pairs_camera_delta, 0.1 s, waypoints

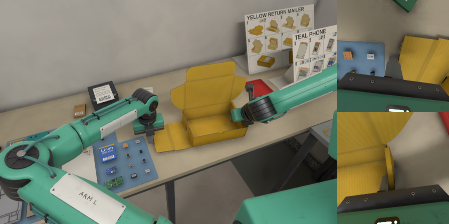R 281 20 908, -13 15 98, 97 -17 15, 9. L -71 111 852, 3 71 71, 97 -18 14, 0. Base. Camera 687, -3 -71 -70

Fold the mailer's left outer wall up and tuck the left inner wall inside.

R: position x=+0 y=+1 z=+2 rotation rx=+0.6 ry=-0.2 rz=+0.3 grip=-3 | L: position x=+15 y=-28 z=-23 rotation rx=+3.1 ry=+8.3 rz=-8.6 | base forward=+0 left=+0 turn_left=+0.0
